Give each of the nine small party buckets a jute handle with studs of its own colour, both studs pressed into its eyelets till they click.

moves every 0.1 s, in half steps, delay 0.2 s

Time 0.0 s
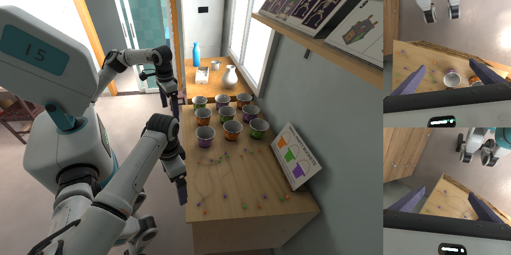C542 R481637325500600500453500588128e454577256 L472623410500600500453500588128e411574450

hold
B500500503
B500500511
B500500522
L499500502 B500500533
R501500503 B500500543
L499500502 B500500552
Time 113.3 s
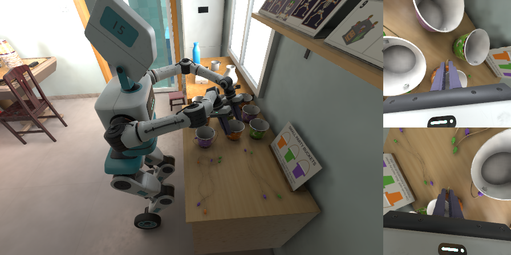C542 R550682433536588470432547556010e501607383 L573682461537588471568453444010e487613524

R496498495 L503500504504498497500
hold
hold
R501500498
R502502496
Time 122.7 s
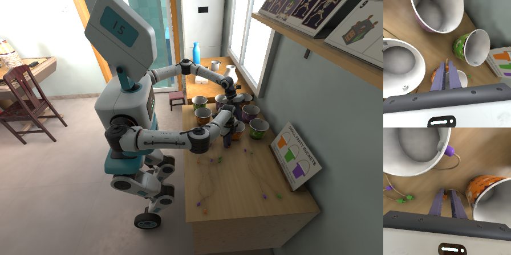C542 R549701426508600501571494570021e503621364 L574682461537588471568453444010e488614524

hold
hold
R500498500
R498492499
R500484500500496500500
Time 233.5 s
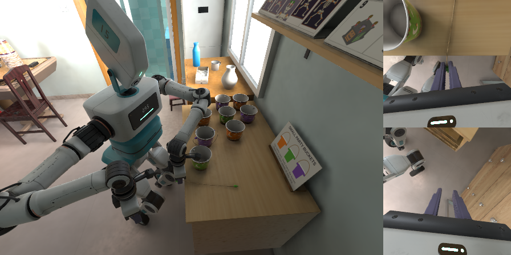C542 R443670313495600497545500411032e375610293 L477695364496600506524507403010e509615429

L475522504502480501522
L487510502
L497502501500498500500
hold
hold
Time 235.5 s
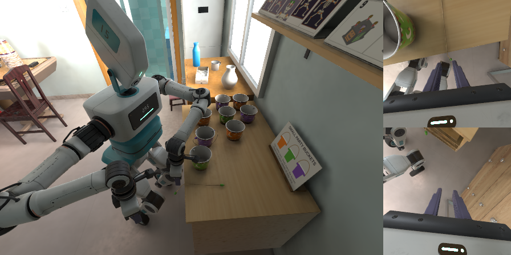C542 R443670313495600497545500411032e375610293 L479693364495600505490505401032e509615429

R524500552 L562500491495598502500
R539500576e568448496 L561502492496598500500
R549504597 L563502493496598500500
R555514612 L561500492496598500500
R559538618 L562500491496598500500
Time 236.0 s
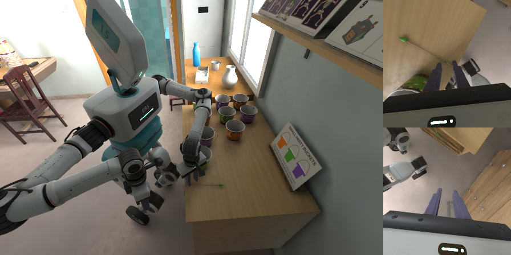C542 R450670327495600497545499411032e385603292 L496693361498600504414501450032e511617432

R559560618e648472537 L562500491498598499500
R552578606 L562500491498598499500
R544584587 L562500491498598499500
R530566562504500497500 L562500491499598497500
R518540537 L559500491499598497500
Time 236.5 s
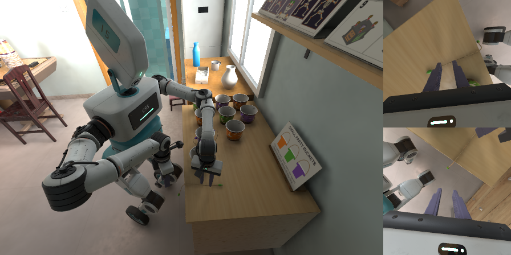C542 R465685358494600496545499411032e425593301 L514693359501600502409500540032e512618433

R509518516 L559500491499598497500
L559500491500596496500
L555500491502586496500
R500500500 L545498493502570496500
L530500496502550496500
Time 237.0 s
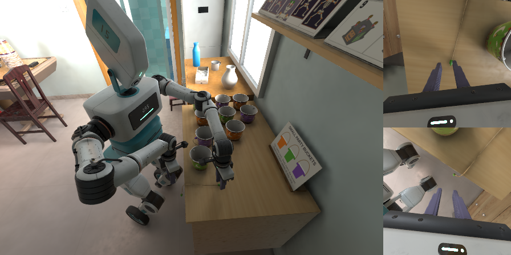C542 R468693365495600497545500411032e437597306 L531693357504600500477501597032e510620430

L520500497501530498500
L508500498501514498500
hold
hold
hold
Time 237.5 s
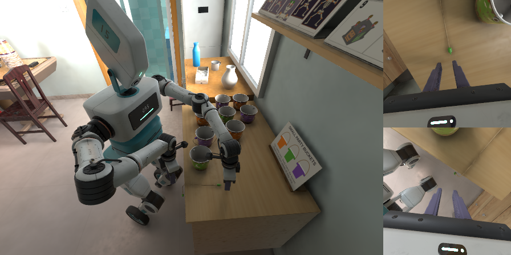C542 R468693365495600498545500411032e437597306 L537693356505600500511499599032e507620426

hold
hold
hold
hold
hold
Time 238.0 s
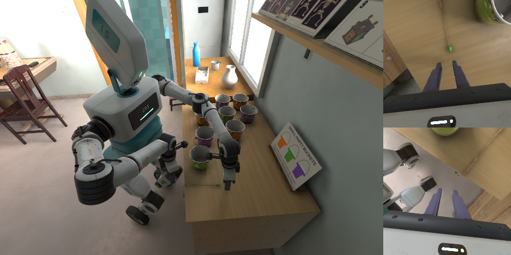C542 R468693365495600498545500411032e437597306 L537693356506600500511500599032e507620426

hold
hold
hold
hold
hold
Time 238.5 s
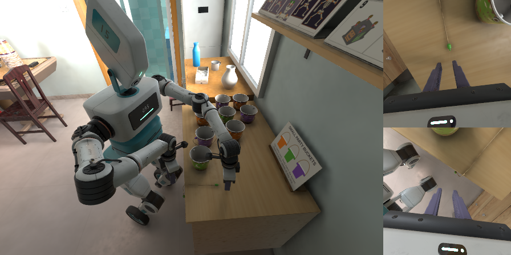C542 R468693365495600498545500411032e437597306 L537693356506600500510500599032e507620426

hold
hold
hold
R504500493 L491500504500498500500
R509500484 L477500508500496500500
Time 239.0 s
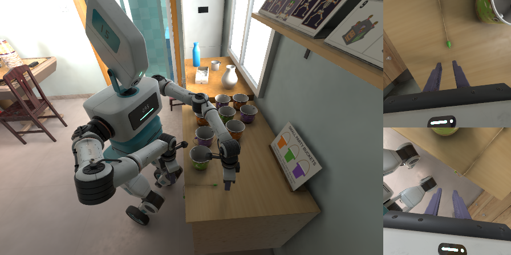C542 R468693365495600498545500411032e437597306 L537693356506600500510500599032e507620426

R513500473 L460498515500492500500
R516500466 L447498521499490502500
R516500470 L455500519499492502500
R511502481 L471502512500494500500
L485502506
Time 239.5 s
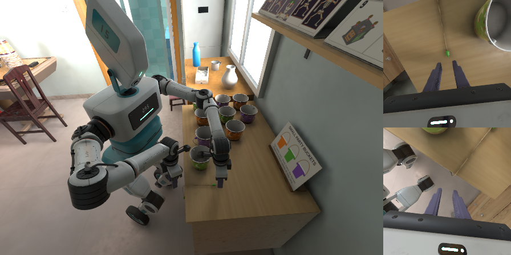C542 R472693359495600498545500411032e434598304 L527693360506600499504500600032e512619433

R502500496
hold
hold
hold
hold
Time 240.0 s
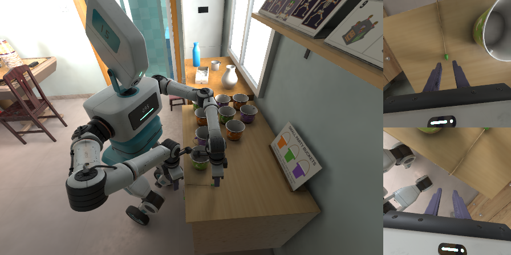C542 R473693357495600498545500411032e433599303 L525693361506600500502500600032e514619435

hold
hold
hold
hold
hold
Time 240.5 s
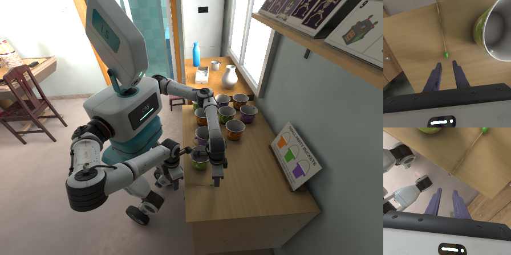C542 R473693357495600498545500411032e433599303 L525693361506600500502500600032e514619435

hold
hold
hold
hold
hold
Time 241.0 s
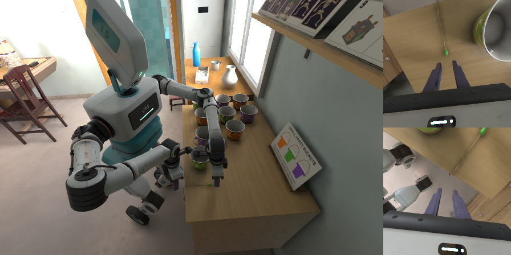C542 R473693357495600498545500411032e433599303 L525693361506600500502500600032e514619435

hold
hold
hold
hold
hold
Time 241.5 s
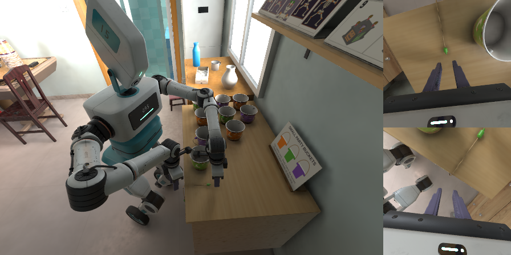C542 R473693357495600498545500411032e433599303 L525693361506600500502500600032e514619435

hold
hold
hold
hold
hold
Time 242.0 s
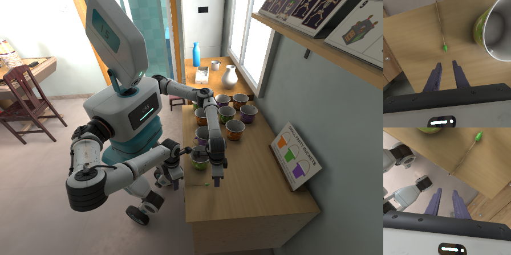C542 R473693357495600498545500411032e433599303 L525693361506600500502500600032e514619435

hold
hold
hold
hold
hold
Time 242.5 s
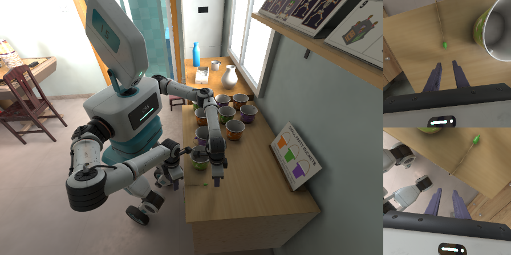C542 R473693357495600498545500411032e433599303 L525693361506600500502500600032e514619435

hold
hold
hold
hold
hold
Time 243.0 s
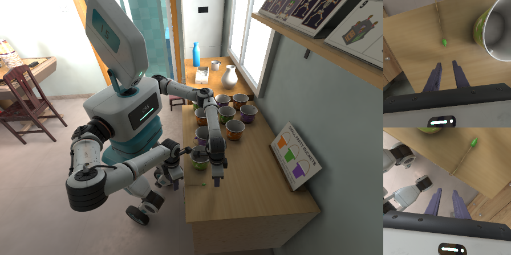C542 R473693357495600498545500411032e433599303 L525693361506600500502500600032e514619435

hold
hold
hold
hold
hold
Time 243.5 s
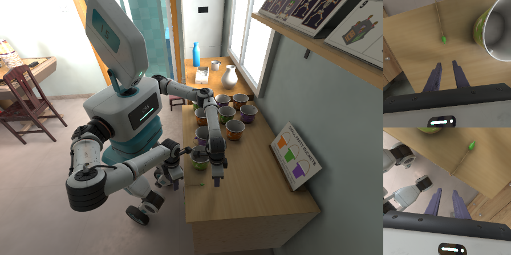C542 R473693357495600498545500411032e433599303 L525693361506600500502500600032e514619435

hold
hold
hold
hold
hold
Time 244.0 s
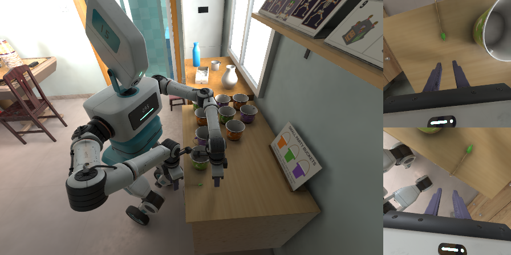C542 R473693357495600498545500411032e433599303 L525693361506600500502500600032e514619435

hold
hold
hold
hold
hold
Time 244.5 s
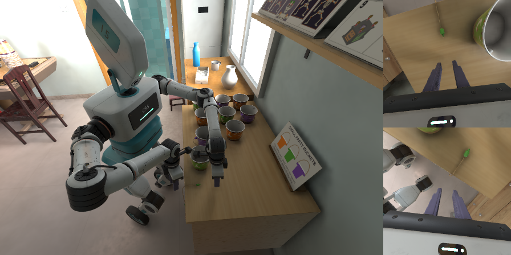C542 R473693357495600498545500411032e433599303 L525693361506600500502500600032e514619435

hold
hold
hold
hold
hold
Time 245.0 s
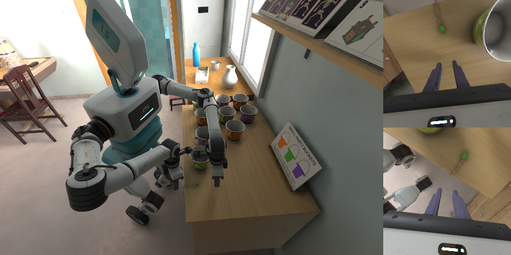C542 R473693357495600498545500411032e433599303 L525693361506600500502500600032e514619435

hold
hold
hold
hold
hold
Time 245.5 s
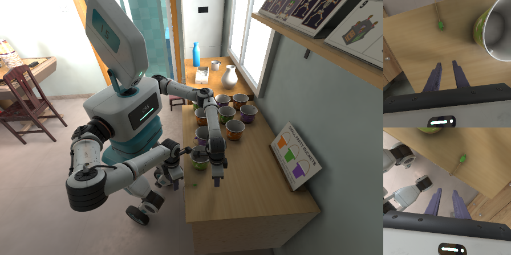C542 R473693357495600498545500411032e433599303 L525693361506600500502500600032e514619435

hold
hold
hold
hold
hold
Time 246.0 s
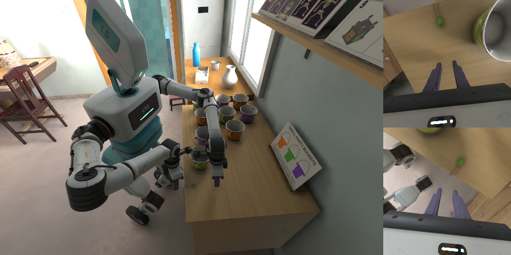C542 R473693357495600498545500411032e433599303 L525693361506600500502500600032e514619435

hold
hold
hold
hold
hold
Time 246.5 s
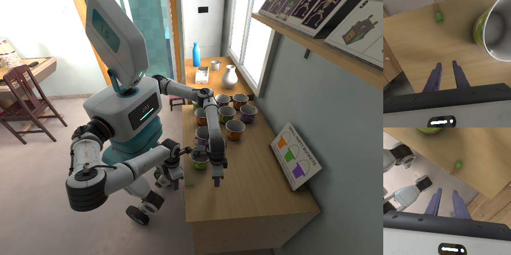C542 R473693357495600498545500411032e433599303 L525693361506600500502500600032e514619435

hold
hold
hold
hold
hold
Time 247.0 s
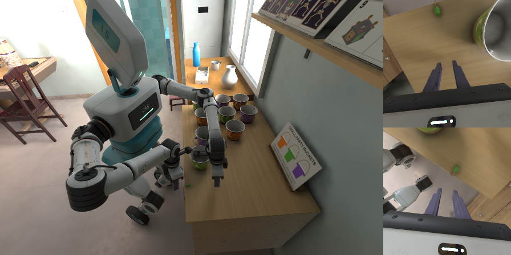C542 R473693357495600498545500411032e433599303 L525693361506600500502500600032e514619435

hold
hold
hold
hold
hold
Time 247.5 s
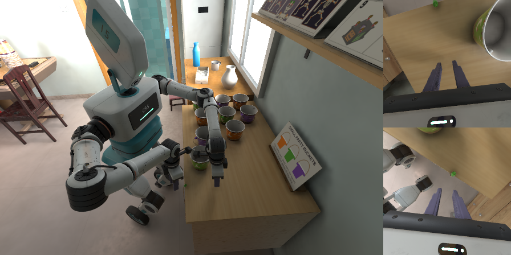C542 R473693357495600498545500411032e433599303 L525693361506600500502500600032e514619435

hold
hold
hold
hold
hold
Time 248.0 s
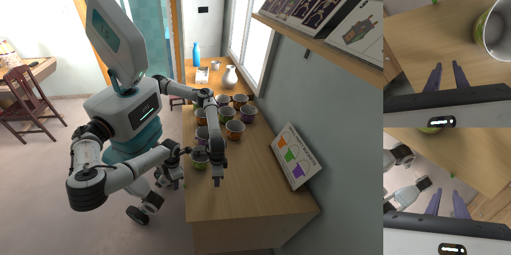C542 R473693357495600498545500411032e433599303 L525693361506600500502500600032e514619435

hold
hold
hold
hold
hold
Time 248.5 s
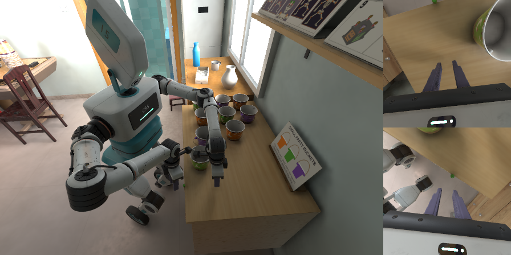C542 R473693357495600498545500411032e433599303 L525693361506600500502500600032e514619435

hold
hold
hold
R502500501500502500500 L508496507500506500500
R505500503500504500497 L519494515502514501500
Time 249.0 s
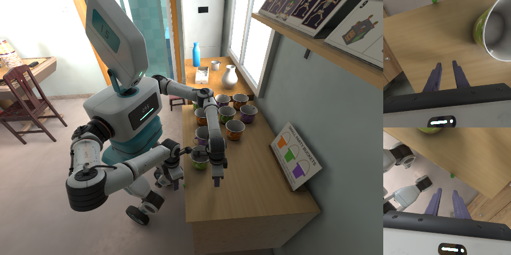C542 R473693357495600498545500411032e433599303 L525693361506600500502500600032e514619435

R516500504501514498500e510494507 L537490529502526501500
R528500506500524496500 L550486541502536501500
R542504511501530494500 L557482547502540501500
R543510512501534494497 L553484545503540499500
R534520509503528495500 L539488533503530499500
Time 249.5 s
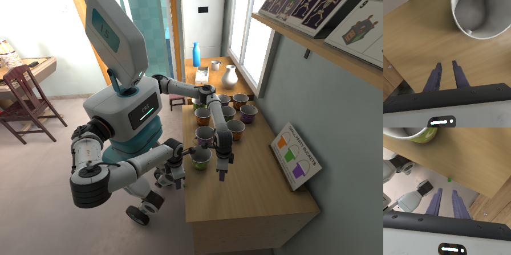C542 R477693358497600498533500406029e435598304 L534690368505600500525499597032e517617441

R521528507502516496500 L523492520500518500500
R510530503 L510496510500508500500
R504524500501502498500 L503500504
R501514498
R501506498500500500474
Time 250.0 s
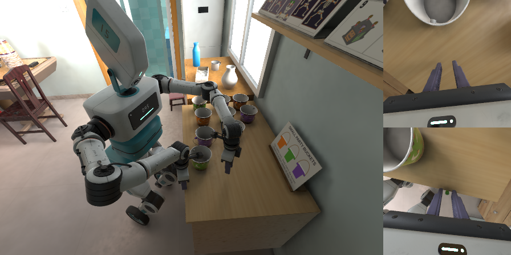C542 R484700360499600500516500401026e440602307 L541688375505600499544498590032e520616448

R500502500
hold
hold
hold
hold
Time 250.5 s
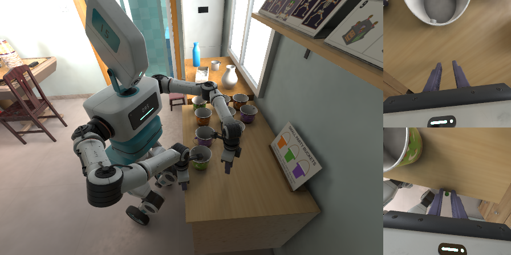C542 R484701360500600500515500401012e441603307 L541688375505600500544498590032e520616448

hold
hold
hold
R500488500499500497500 L505486512500494500500
R497472501500498496500 L509470530500486500500
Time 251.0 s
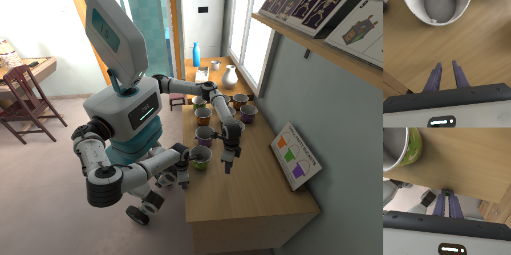C542 R484701360500600500515500401010e441603307 L541688375505600500544498590032e520616448

R497446501499496493500 L516446554500474500500
R496424500499492490500e467454493 L523430579500460500500
R496404500498490487500 L530434603499448502500
R493390501497488485500 L533452618499440502500
R493388501496486482500 L537474625499438502500
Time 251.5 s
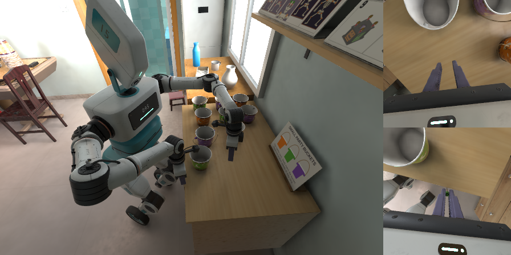C542 R484690360506600500519499402010e435596305 L545677386506600500525498597032e523610459

R493388501494486481500 L537490625500438500500e497490601
R494386499494486481500 L537500625502436501500
R494386499496486482500e443460501 L536500622500438500500
R493388501495488484500 L532500609500446500500
R493388501493488483500 L525500589500456500500
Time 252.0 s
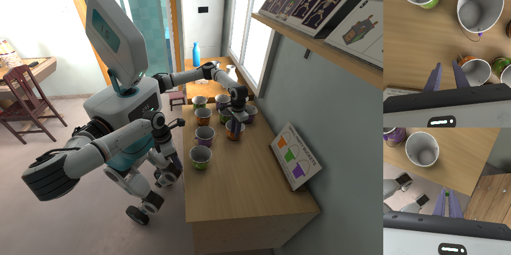C542 R482655360526596498531489406010e419584303 L556670424505600502460500592032e523607488

R494392499494490485500 L518502560502470501500
R496398498497492489500 L512500536502482501500
R500416500497496494500e483476514 L507500517502490501500
R504440502497498496500e491476516
R519466506499498497500
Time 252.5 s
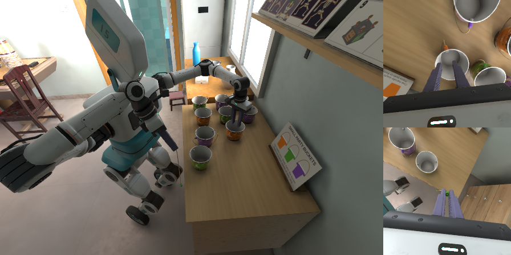C542 R480627360539592497538481409010e407576304 L561670442503600503434500575032e519608504

R537486511499496497500
R564498517500494496500
R588500523501492494500
R603500524500492491500 L500500500
R610500524500490488500
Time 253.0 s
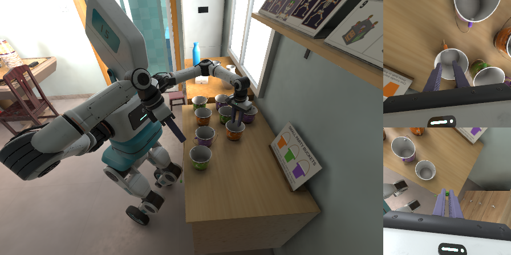C542 R491618363542591498541479411010e412572308 L561670442503600504433500574032e519608503

R612500524500490488500e563500534
R611500526500490488500
R607500533500490488500
R604500539500492488500
R603500545500492488500
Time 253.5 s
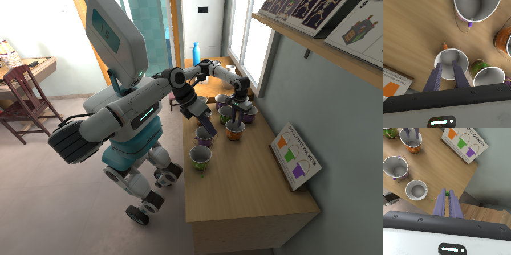C542 R521618370549587502548475416010e431572318 L561670442503600504433500574032e519608503

R600500550500490488500
R598500554500490488500
R597498553498490487500
R591500550497492489500
R584502543499494490500
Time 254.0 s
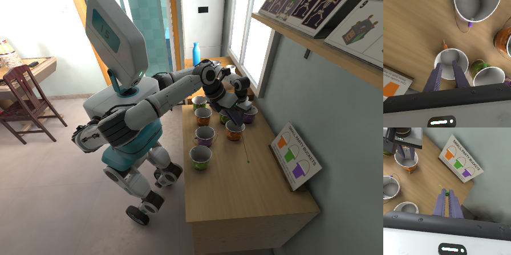C542 R546618382555583506552471420010e450576334 L561670442503600504433500574032e519608504

R565508531500494491500
R543516517499496493500
R521530507
R505544503
R491556491502500501500
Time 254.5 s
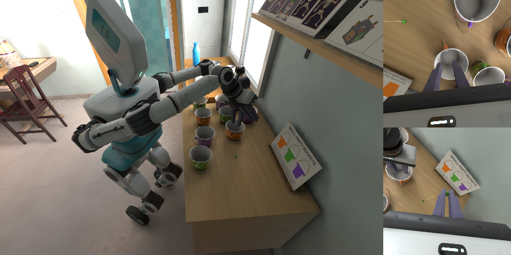C542 R566621393561579508555466424010e461583350 L561670442503600504433500574032e519608504

R479568480504498505500
R459580462504498509500e482516433
R440590447504498514500e471516420
R424594434508496515500e461524408
R418596426508496518500e454536404
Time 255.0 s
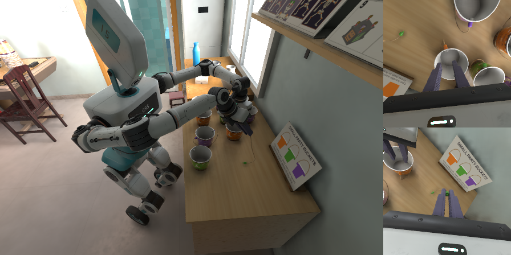C542 R559640387557581510557469424010e460587339 L561670442503600503433500574032e519608504

R414596424509496516500e446542407
R412596423510496515500
R412596423514494512500
R414596424515494510500
R417592427517496507500
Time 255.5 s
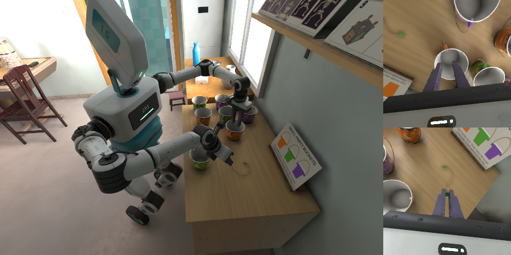C542 R536667366546587520563484424010e445597313 L561670442503600503433500574032e519608504

R423586433515496506500
R438578446513496505500e433546464
R458566461511498501500
R476552478506498501500
R490540490
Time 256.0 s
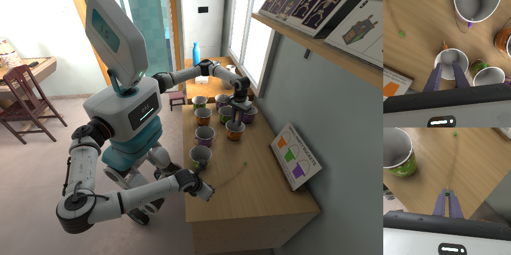C542 R516691348540585534566499425010e424614296 L561670442503600503433500574032e519608504

R497526496500500500500
R500514500501500498522
R500506500
hold
hold
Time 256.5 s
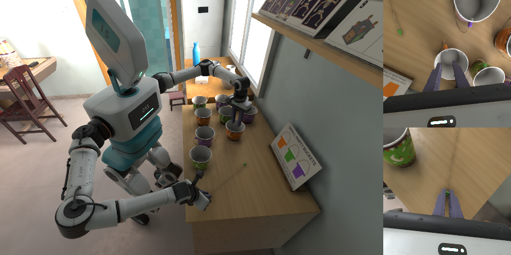C542 R514699346540584537567500426010e420619294 L561670442503600504433500574032e519608504

hold
hold
hold
hold
hold
